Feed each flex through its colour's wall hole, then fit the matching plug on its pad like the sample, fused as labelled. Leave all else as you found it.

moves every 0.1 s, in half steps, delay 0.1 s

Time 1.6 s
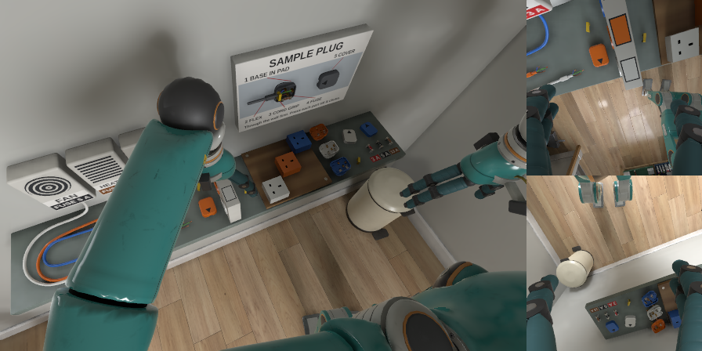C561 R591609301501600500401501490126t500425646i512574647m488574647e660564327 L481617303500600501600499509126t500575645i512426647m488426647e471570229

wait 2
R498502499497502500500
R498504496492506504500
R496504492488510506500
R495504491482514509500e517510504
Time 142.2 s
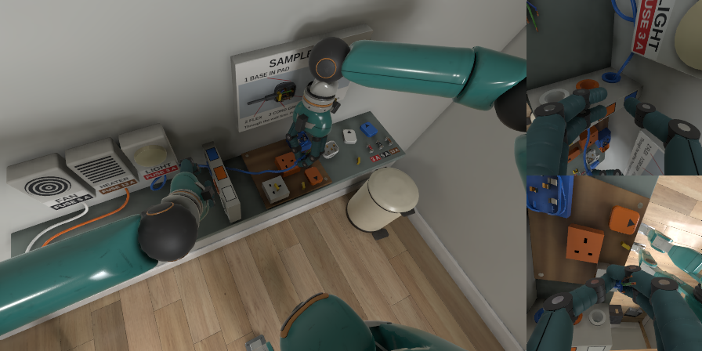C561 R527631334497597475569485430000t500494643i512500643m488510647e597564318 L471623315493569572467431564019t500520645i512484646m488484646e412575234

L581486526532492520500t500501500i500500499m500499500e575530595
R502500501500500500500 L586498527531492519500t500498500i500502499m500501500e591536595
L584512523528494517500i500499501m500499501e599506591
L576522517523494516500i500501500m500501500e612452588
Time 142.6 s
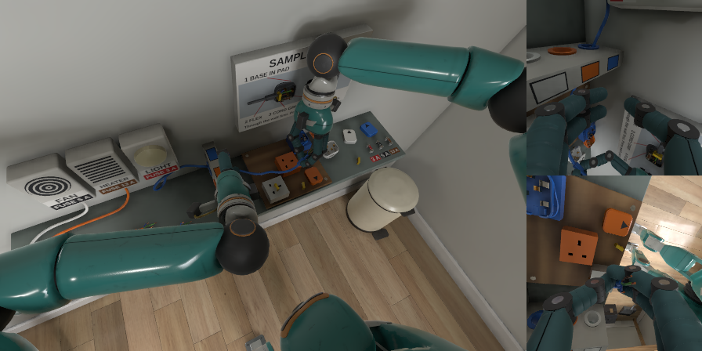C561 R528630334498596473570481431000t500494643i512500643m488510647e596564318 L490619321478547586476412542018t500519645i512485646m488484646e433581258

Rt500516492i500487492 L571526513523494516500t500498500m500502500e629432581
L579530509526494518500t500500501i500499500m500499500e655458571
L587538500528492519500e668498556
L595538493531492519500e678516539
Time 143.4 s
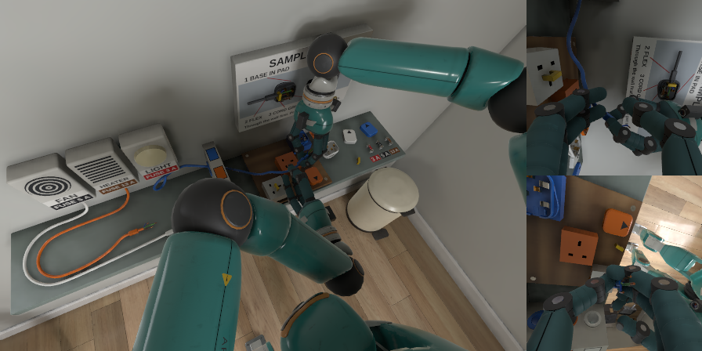C561 R528630334498596473570482431000t500494643i512500642m488510647e596564318 L523630322463503593497400503018t500518646i512483647m488483646e492576275

hold
hold
hold
Rt500515493i500487492m500474485
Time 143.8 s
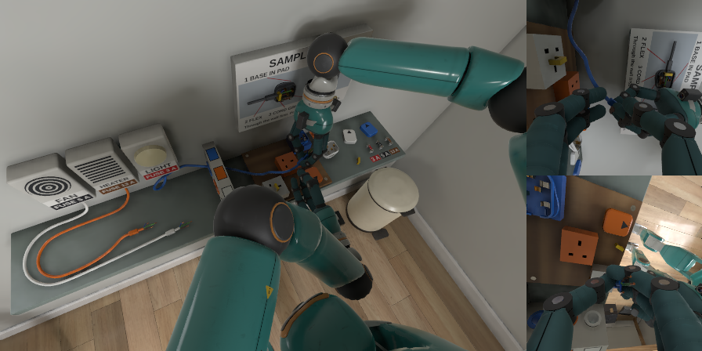C561 R528630334498596473570482431000t500494643i512500642m488510647e596564318 L527631321462499593500400499018t500518646i512483647m488483646e500576274

hold
R503502500 L501502498
hold
hold
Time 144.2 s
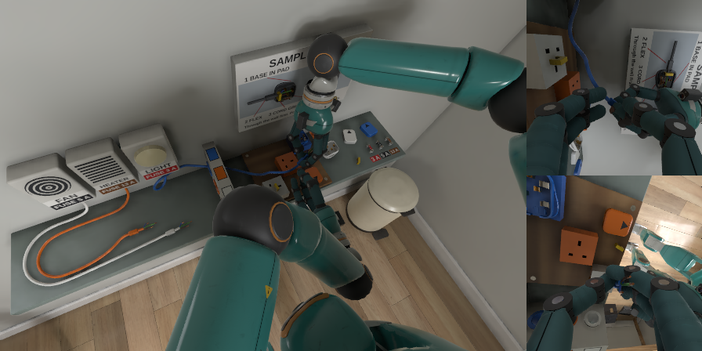C561 R528631334498596473570482431000t500493644i512499642m488510647e597564318 L527631320462499593500400499018t500518646i512483647m488483646e500576274

hold
R504504501492510507500e511502499 L495496503488506493500e492462501
R509508502486520512500 L491494505475512483500e482426501
R512508504482524514500 L489492507469512481500e470416499
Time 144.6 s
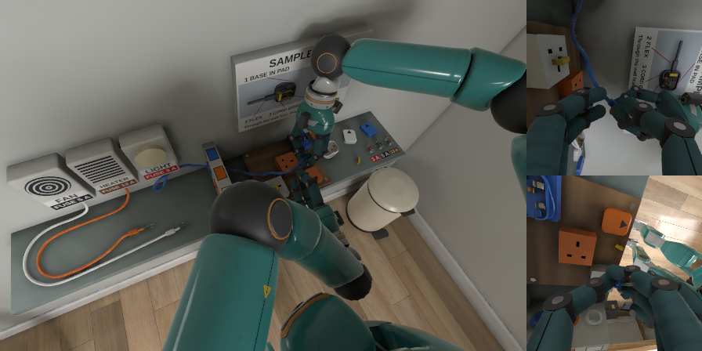C561 R529631334492594468565481427000t500493644i512499642m488510647e599565318 L526631321467509594495400508018t500518646i512483647m488483646e498569274

R510512503480526515500 L491494505468512480500e452430500
R508510506480526515500 L489492507469514481500
R508510506482524514500 L489492507469514481500
R508510506483524515500 L488492509470514479500e411466493
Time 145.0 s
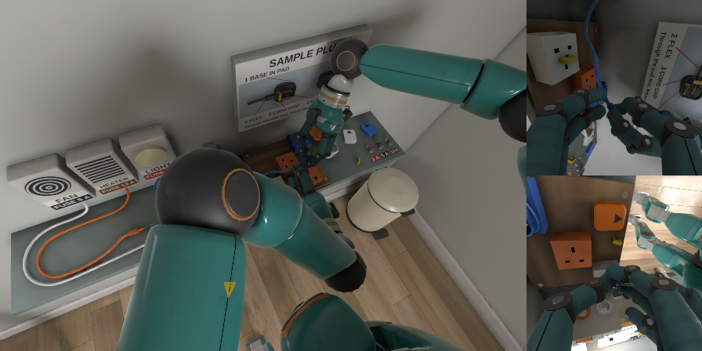C561 R530633334477588459554477419000t500493644i512499642m488510647e605569317 L525630323477532592484405529018t500518646i512483647m488483646e489558274

R508510506483524515500 L488492509472514481500e409472489
R505510509482524514500 L489494511474518482500e414474483
R504510514482524514500 L489496517476522479500e418476478
R503512515482524516500 L488502521482526478500
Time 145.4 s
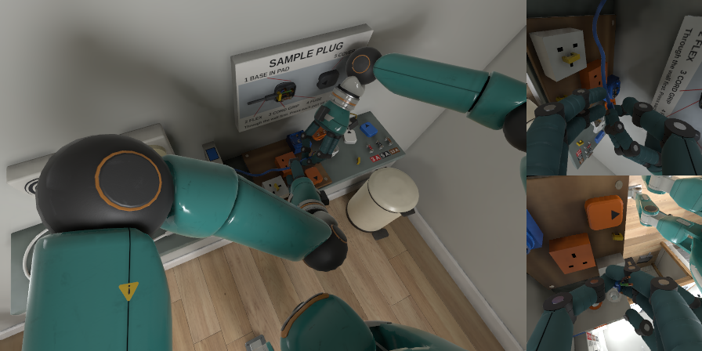C561 R531635336461579454542471414000t500493644i512499642m488510647e611574317 L523629325494552585476417550018t500518646i512483647m488483646e471551271

R502512517482524516500e523546493 L489508527488528480500
R501510521483526515500e519552492 L490508533493530479500
R500512523482524514500t500515493i500487491m500473484e513550490 L491510534497532478500e417540476
R499512524482524514500e507550491 L491512534499534479500e414564473
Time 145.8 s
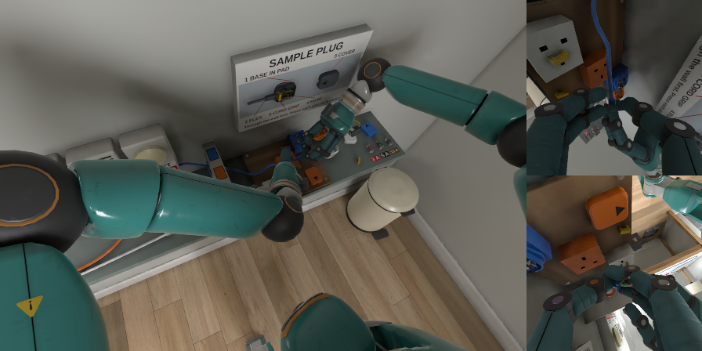C561 R531637340443568453529463412000t500493644i512499642m488510647e615583315 L521631331520558579476425562018t500518646i512483647m488483646e454551267

R497512523483522515500i500491496e507548491 L490512533499530482500e426570475
R498506516490514510500e505528494 L493506522501520488500
R501502506e502508497
R500498500500502500500e501500498
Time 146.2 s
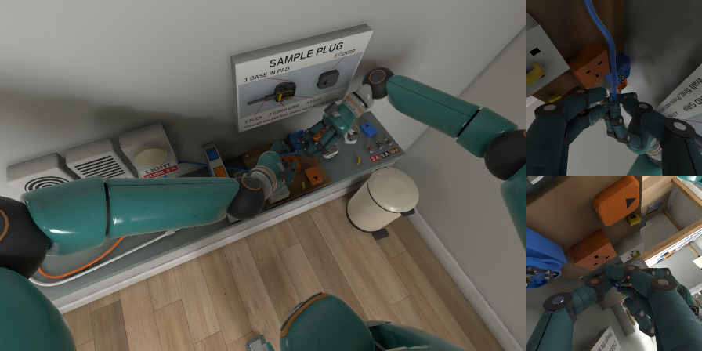C561 R530639344432558454521456413000t500493644i512499643m488510647e617592313 L519633337540555573480428566018t500518646i512483647m488483646e440563262

hold
hold
hold
L500500500
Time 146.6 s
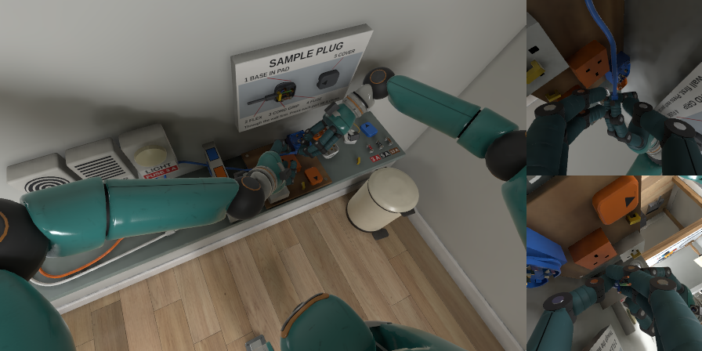C561 R530639344432558455521456412000t500493644i512499643m488510647e617592313 L520633337540555573480428566018t500518646i512483647m488483646e439563262

hold
R498500499
hold
hold
hold
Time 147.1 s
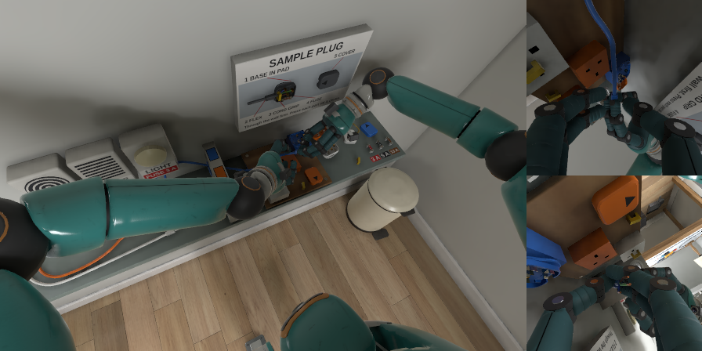C561 R530639344432558455521456412000t500493644i512499643m488510647e617592313 L520632337540555573479428566018t500518646i512483647m488483646e439563262

L503510512497496500500e506514505
L507518523496492499500e514528511
L513520526497494500500e514534514
L515516522e513536513
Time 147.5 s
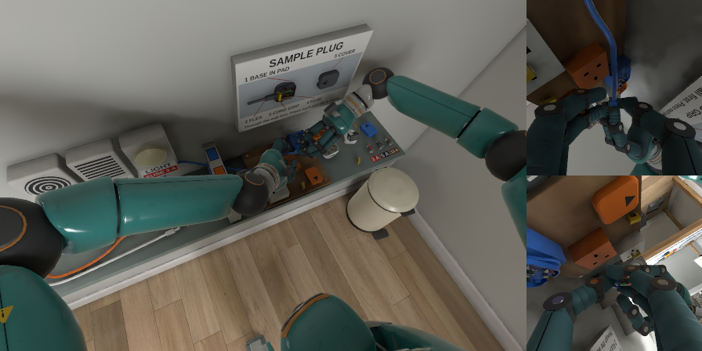C561 R530639344432558455521456412000t500493644i512499643m488510647e617592313 L521635340538557573477429567018t500518646i512483647m488483646e442568264

L517512521
L516506515
L511504506
L504502501
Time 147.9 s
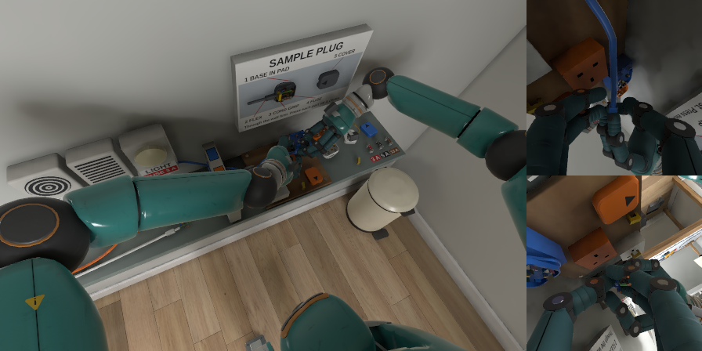C561 R530639344432558455521456412000t500493644i512499643m488510647e617592313 L524637343537557573477429567018t500518646i512483647m488483646e444571265

R500500500
Lt500495500i500504500m500504500
Lt500494500i500505500m500505500
Lt500494500i500505500
Rt500515493i500490494m500472483 Lt500494500i500505500m500505500
